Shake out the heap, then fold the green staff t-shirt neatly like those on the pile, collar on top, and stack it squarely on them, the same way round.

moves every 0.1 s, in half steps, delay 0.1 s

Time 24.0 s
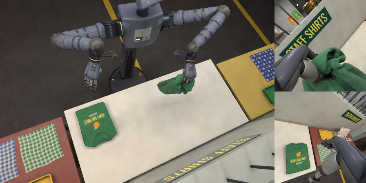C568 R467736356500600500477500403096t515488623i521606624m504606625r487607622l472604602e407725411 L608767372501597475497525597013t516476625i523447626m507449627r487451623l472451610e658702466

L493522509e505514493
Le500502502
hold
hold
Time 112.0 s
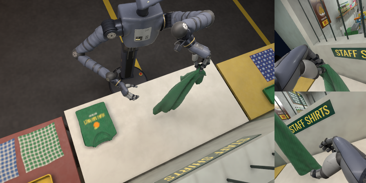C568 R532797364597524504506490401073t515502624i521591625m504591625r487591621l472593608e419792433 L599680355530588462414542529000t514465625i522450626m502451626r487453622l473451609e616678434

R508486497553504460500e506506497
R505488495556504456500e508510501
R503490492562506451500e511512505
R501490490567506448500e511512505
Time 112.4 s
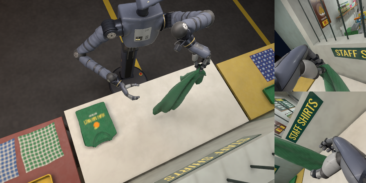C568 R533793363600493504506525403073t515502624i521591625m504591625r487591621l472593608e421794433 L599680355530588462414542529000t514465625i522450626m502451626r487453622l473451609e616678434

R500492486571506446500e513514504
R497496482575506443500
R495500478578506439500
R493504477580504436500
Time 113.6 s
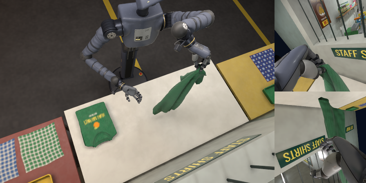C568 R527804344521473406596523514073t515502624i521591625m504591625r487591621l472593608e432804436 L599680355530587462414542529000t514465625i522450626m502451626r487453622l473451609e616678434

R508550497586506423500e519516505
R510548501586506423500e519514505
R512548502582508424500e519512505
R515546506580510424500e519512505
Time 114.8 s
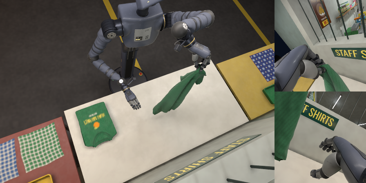C568 R539833350560566455510437423073t515502624i521591625m504591625r487591621l472593608e444812439 L599680355530588462414542529000t514465625i522450626m502451626r487453622l473451609e616679434

R513518508548516451500e512506502
R511516507544516455500e512506502
R511516507541514460500e510504503
R509514505536512467500e508504501
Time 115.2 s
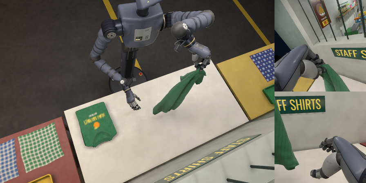C568 R542837352576556466485465408073t515502624i521591625m504591625r487591621l472593608e446813440 L599680355530588462414542529000t514465625i522450626m502451626r487453622l473451609e616678434

R507512505530512472500e508504501
R505510503527512474500e506502501
R505510503521510479500e506502501
R505508503516506486500
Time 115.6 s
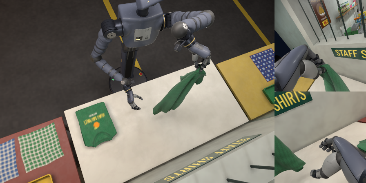C568 R544839353585544471471493405073t515502624i521591625m504591625r487591621l472593608e448814440 L599680355530587462414542529000t514465625i522450626m502451626r487453622l473451609e616678434

R503504504511504490500
R500502502505502493500
hold
R500500500
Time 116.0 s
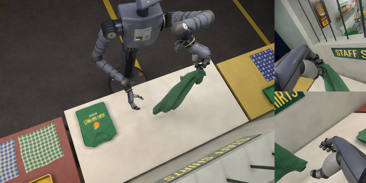C568 R544840354587541471469500405073t515502624i521591625m504591625r487591621l472593608e449814441 L599680355530588462414542529000t514465625i522450626m502451626r487453622l473451609e616679434

hold
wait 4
R498498498
hold
R500500500
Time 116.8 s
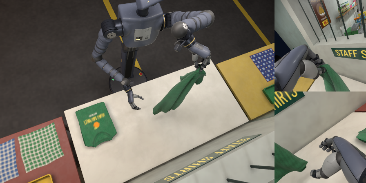C568 R544840353587541471469499405073t515502624i521591625m504591625r487591621l472593608e448814441 L599680355530588462414542529000t514465625i522450626m502451626r487453622l473451609e616679434

hold
hold
R525510494502500500500
R551522487
R560526483e563516485
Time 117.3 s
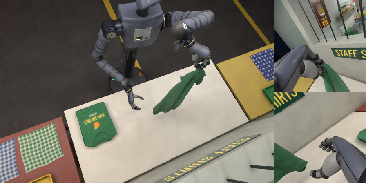C568 R550842352587541472469500405073t515502624i521591625m504591625r487591621l472593608e454816439 L599680355531587462414542529000t514465625i522450626m502451626r487453622l473451609e616679434

R558526484e563512485
R558524482e565512489
R558524484e569510490
R556524484e570506492
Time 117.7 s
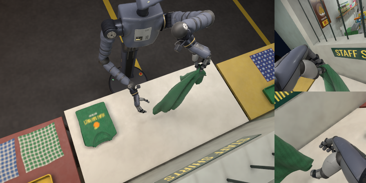C568 R561847348587541472469500405073t515502624i521591625m504591625r487591621l472593608e469818436 L600680355530588462414542529000t514465625i522450626m502451626r487453622l473451609e616679434

R556524484500502500500e572502494
R556526484e576500495
R556526484
R556526484e575490487
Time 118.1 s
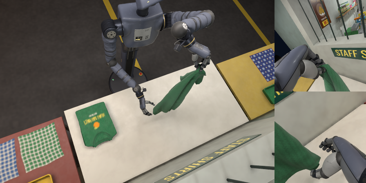C568 R574853344587541471468500405073t515502624i521591625m504591625r487591621l472593608e486818435 L599680355531587462414542529000t514465625i522450626m502451626r487453622l473451609e616679434

R554524484e564486479
R533512489e538490485
R510504499
hold
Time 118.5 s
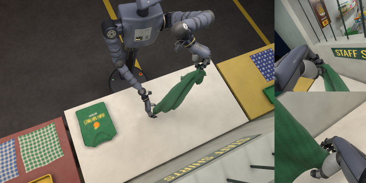C568 R583857341587541471468500405073t515502624i521591625m504591625r487591621l472593608e495816432 L600680355530588462414542529000t514465625i522450626m502451626r487453622l473451609e616679434

hold
hold
hold
hold
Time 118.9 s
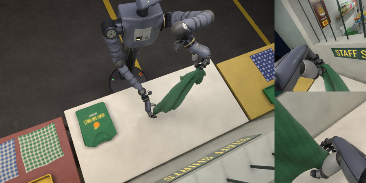C568 R583857341587541471468500405073t515502624i521591625m504591625r487591621l472593608e495816432 L599680355530587462414542529000t514465625i522450626m502451626r487453622l473451609e616679434

hold
hold
Rt500506500i500494500m500495500r500494500l500495501
hold
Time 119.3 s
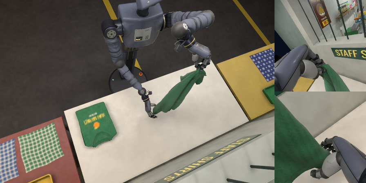C568 R583857341587541471468501405072t515503624i521590625m504590626r487590621l473591608e495816432 L599680355530588462414542529000t514465625i522450626m502451626r487453622l473451609e616679434

Rt500506500i500494500m500495500r500494500l500494501
Rt500505500i500494500m500495500r500495500l500494500
Rt500505500i500494500m500495500r500495500
Rt500505500i500495500m500495500r500495500l500496500
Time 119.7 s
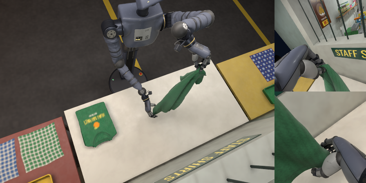C568 R583857341587541471468500405057t515510624i521582625m504583626r487583621l473583609e495816432 L600680355530588462414542529000t514465625i522450626m502451626r487453622l473451609e616679434

Rt500504500i500495500m500495500r500495500l500495500
Rt500504500i500495500m500495500r500495500l500495500
Rt500504500i500495500m500495500r500495500l500495500
Rt500504500i500495500m500494500r500495500l500495500
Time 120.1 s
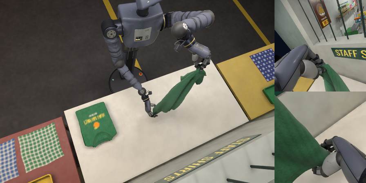C568 R583857341587541471468500405046t515515624i521576625m504577626r487577621l473577609e495816432 L599680355530588462414542529000t514465625i522450626m502451626r487453622l473451609e616679434

Rt500504500i500495500m500495500r500495500l500495500
Rt500504500i500495500m500494500r500495500l500495500
Rt500504500i500496500m500494500r500496500l500495500
Rt500504500i500496500m500494500r500496500l500495500
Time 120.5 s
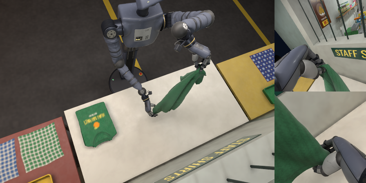C568 R583857341587541471468500405036t515519624i521570625m504571626r487571621l473572609e495816432 L599680355530588462414542529000t514465625i522450626m502451626r487453622l473451609e616679434

Rt500504500i500496500m500494500r500496500l500495500
Rt500504500i500496500m500494500r500496500l500495500
Rt500504500i500496500m500494500r500496500l500495500
Rt499504500i500495500m500494500r500496500l500495500
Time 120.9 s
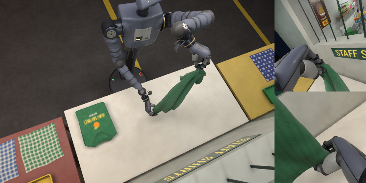C568 R583857341587541471468500405026t516524624i521566625m504564626r487567621l472566609e495816432 L599680355530588462414542529000t514465625i522450626m502451626r487453622l473451609e616679434

Rt499504500m500494500r500496500l500495500
Rt500505500i500495500m500494500r500496500l500495500
Rt500505500i500495500m500494499r500496500l500495500
Rt500505500i500495500m500494499r500496500l500495500
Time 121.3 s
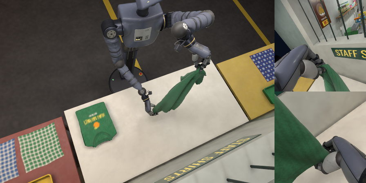C568 R583857341587541471468500405015t515529624i521560625m504557626r487562621l472560609e495816432 L599680355530588462414542529000t514465625i522450626m502451626r487453622l473451609e616679434

Rt500505500i500495500m500494500r500496500l500495500
Rt500505500i500495500r500496500l500495500
Rt500505500i500495500m500495500r500496500l500494500
Rt500505500i500494500m500496500r500495500l501495500
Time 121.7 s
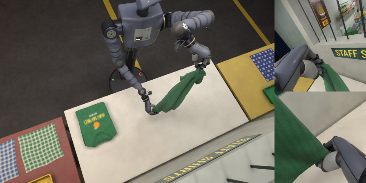C568 R583857341587541471468500405001t515535624i521554626m504550626r487556621l472553609e495816432 L599680355530588462414542529000t514465625i522450626m502451626r487453622l473451609e616679434

Rt500505500i500494499r500495500
Rt500506500i500494499r500495500
Rt500508500r500495500l500499500
Rt501513496i499493498m500495497r500495500
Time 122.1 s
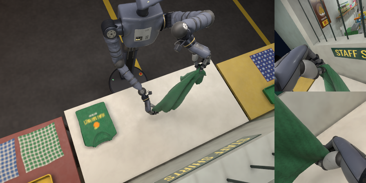C568 R583857341587541471468500405000t515536626i521551626m504549627r487551622l473549609e495816432 L599680355530588462414542529000t514465625i522450626m502451626r487453622l473451609e616679434

Rt502527489i498486494m501491495
Rt504538480i497479490m501488493
Rt505539480
Ri500478490
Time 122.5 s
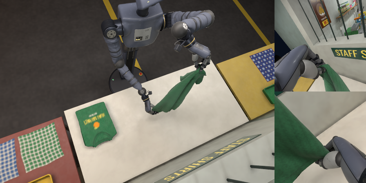C568 R583857341587541471468500405000t515537626i520550626m505548626r487547622l472549609e495816432 L599680355530588462414542529000t514465625i522450626m502451626r487453622l473451609e616679434

hold
hold
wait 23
R473488498501496506500e448502475 L522514515500506500500e538500523
R449478499501490510500e401500453 L547528530500514502500e575510542
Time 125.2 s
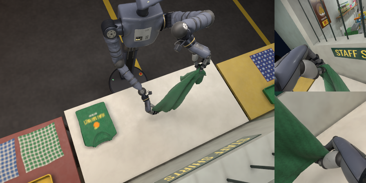C568 R583857341587541471468501405000t516537626i521550626m507549627r487547621l472549609e491817430 L600680355530587462415542530000t514465625i522450626m502451626r487453622l473451609e619679436

R442474502502488512500e390492447 L558536538503518504500e590524548
R442472504502488512500 L558538540503520504500e588534548
R442470502502486514500 L560540538503520504500e584538551
R442468502502486514500 L558540536503520504500e578542554
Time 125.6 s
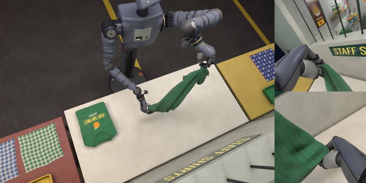C568 R569851342584550479476499403000t516537626i521550626m507549626r487547621l472549609e467813419 L612689363523588459419541542000t514465625i522450626m502451626r487453622l473451609e638685446

R444468502504488512500 L553542535502520502500e573546556
R444466502504488512500 L551544535502520502500
R446462502502486512500 L549544535503520504500
R450462503502486512500 L549544535503520504500
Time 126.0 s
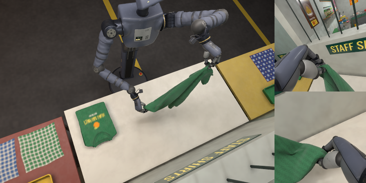C568 R555843343580559489487500401000t516537626i521550626m507549626r487547621l472549609e450803410 L625700371514589458427538556000t515465625i522450626m502451626r487453622l473451609e654697459

R454462504502488512500 L549546534503520504500
R454462504500488512500 L549546534503520504500
R456460504497488510500 L547548534500520502500
R456458506495490509500 L543548532500520502500
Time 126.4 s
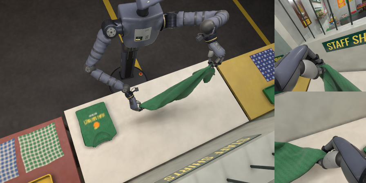C568 R545835345575566496496499400000t516537626i521550626m507549626r487547621l472549609e437792405 L636710378506590457435536567000t515465625i522450626m502451626r487453622l473451609e664711473

R459456508495492509500e452448487 L541550531503518504500
R459456508495492509500 L539550531503518504500
R459454508495492507500 L539552531503516504500
R461454508495492507500 L538552529503514506500
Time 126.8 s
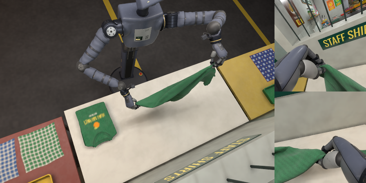C568 R537827347571570497501495400000t516537626i521550626m507549626r487547621l472549609e427781403 L644721384499591458444534575000t515465625i522450626m502451626r487453622l473451609e667724487

R461452508495490509500 L536554529505512505500
R461450508495490509500 L536556529505512505500
R463448507495492507500 L536556527503512506500
R465448509495492507500 L534558528503512506500
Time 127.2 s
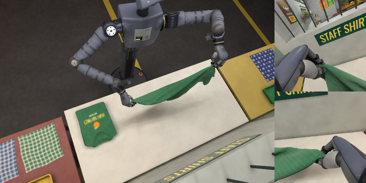C568 R528816348567574499508491401000t516537626i521550626m507548626r487547621l472549609e419770404 L652733390491592461450530581000t515465625i522450626m502451626r487453622l473451609e667733500

R465446509495492509500 L532560530505512505500
R465444509495492509500 L532562528505512505500
R467444511495492509500 L532562526503512506500
R469444510495492507500 L532562526503512506500e483530539
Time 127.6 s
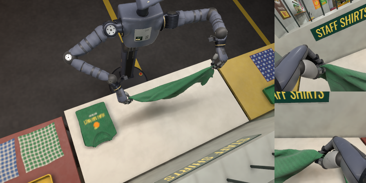C568 R520804351562578499514488402000t516537625i521550626m507548626r487547621l472549609e412758406 L659747396484592465457525587000t515465625i522450626m502451626r487453622l473451609e664739510

R469442510495490507500 L530564526505512505500
R471440510495490509500 L528564526505512503500
R473438512495492509500 L526570527505510503500
R473436512495492507500 L526570525503510506500
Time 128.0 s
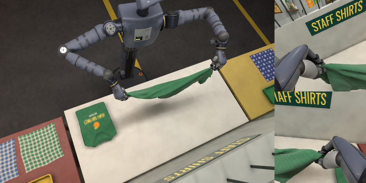C568 R513790353556583500522485404000t516537625i521550626m507548626r487547621l472549609e407748411 L666763403478593470465521591000t515465625i522450626m502451626r487453622l473451609e661744517

R475434512495492507500 L523568523503512506500
R477436511495492509500 L521568523503512506500
R485458508497494506500 L514546516503508504500
R494484503
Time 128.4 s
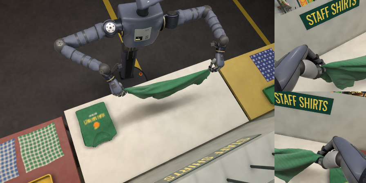C568 R508777356552586500528483406000t516537625i521550626m507548626r487547621l472549609e404742416 L670777408472592474471518594000t515465625i522450626m502451626r487453622l473451609e660745520

L500500500
R500500498
hold
hold
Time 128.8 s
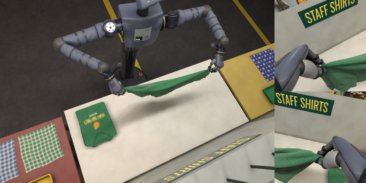C568 R508777356552586500528483406000t516537625i521550626m507548626r487547621l472549609e404742416 L670777407472592474471517594000t515465625i522450626m502451626r487453622l473451609e660745520

hold
hold
L500500500
hold
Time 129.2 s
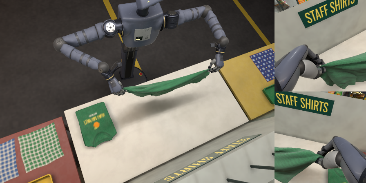C568 R508777356552586500528483406000t516537625i521550626m507548626r487547621l472549609e404742416 L670777408472592474471517594000t515465625i522450626m502451626r487453622l473451609e660745520

R498500500
hold
hold
hold
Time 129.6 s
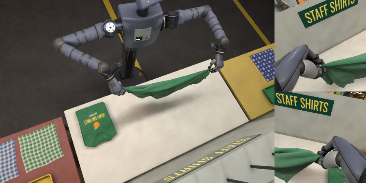C568 R508777356552586500528483406000t516538625i521550626m507548626r487547621l472549609e404742416 L670777408472592474471517594000t515465625i522450626m502451626r487453622l473451609e660745520

hold
hold
hold
hold
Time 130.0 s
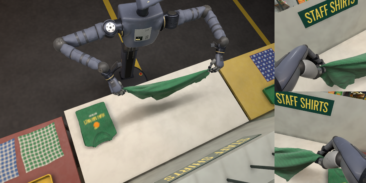C568 R508777356552586500528483406000t516538625i521550626m507548626r487547621l472549609e404742416 L670777408472592474471517594000t515465625i522450626m502451626r487453622l473451609e660745520

hold
hold
hold
hold
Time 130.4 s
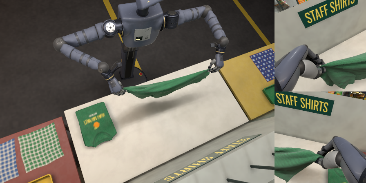C568 R508777356552586500528483406000t516538625i521550626m507548626r487547621l472549609e404742416 L670777408472592474471517594000t515465625i522450626m502451626r487453622l473451609e660745520

hold
hold
hold
hold
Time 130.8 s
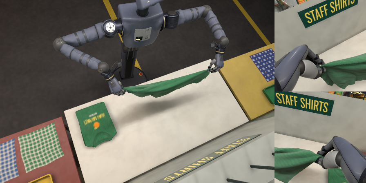C568 R508777356552586500528483406000t516538625i521550626m507548626r487547621l472549609e404742416 L670777408472592474471517594000t515465625i522450626m502451626r487453622l473451609e660745520

hold
hold
hold
hold
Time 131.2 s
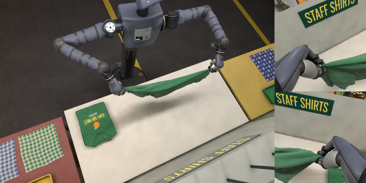C568 R508777356552586500528483406000t516538625i521550626m507548626r487547621l472549609e404742416 L670777408472592474471517594000t515465625i522450626m502451626r487453622l473451609e660745520

hold
hold
hold
hold
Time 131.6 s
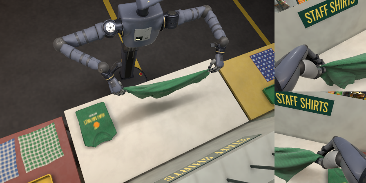C568 R508777356552586500528483406000t516538625i521550626m507548626r487547621l472549609e404742416 L670777408472592474471517594000t515465625i522450626m502451626r487453622l473451609e660745520

hold
hold
hold
hold
hold
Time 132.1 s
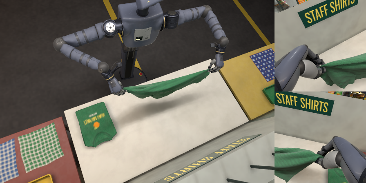C568 R508777356552586500528483406000t516538625i521550626m507548626r487547621l472549609e404742416 L670777408472592474471517594000t515465625i522450626m502451626r487453622l473451609e660745520

hold
R500504500 L500504500e500508500
R500516500e500512500 L500514500e500522500
R500528500e500524502 L500528500e500534500
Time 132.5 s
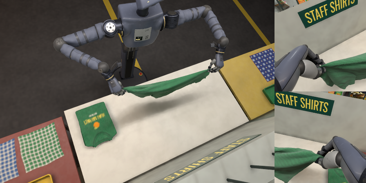C568 R508778356552586500528483406000t516538625i521550626m507548626r487547621l472549609e404744416 L670778408472592474471517594000t515465625i522450626m502451626r487453622l473451609e660747520

R498540500e498532502 L500540500e500534500
R500546500e500538502 L500546500e500534502
R500538500e500536500 L500538500e500534500
R500532500e500532500 L500530500e500534500
